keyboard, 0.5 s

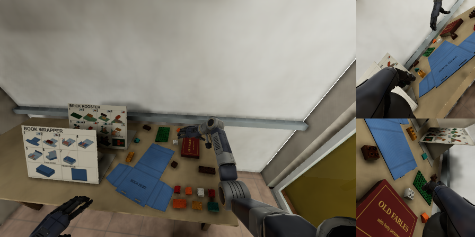R 87 592 539, 6 92 39, -99 0 13, 96, tips 15 -35 108, 21 128 108, 4 130 109, -13 128 107, -30 122 88. L -376 575 121, 1 88 48, -38 45 -81, 96, tips 15 12 123, 21 -106 124, 4 -106 125, -13 -107 122, -28 -104 102. Base. Camera 1444, 0 61 79, 100 0 0

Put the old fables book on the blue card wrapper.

R> d1 f57 thumb 0 3 2 index -1 -3 3 middle 0 -5 3
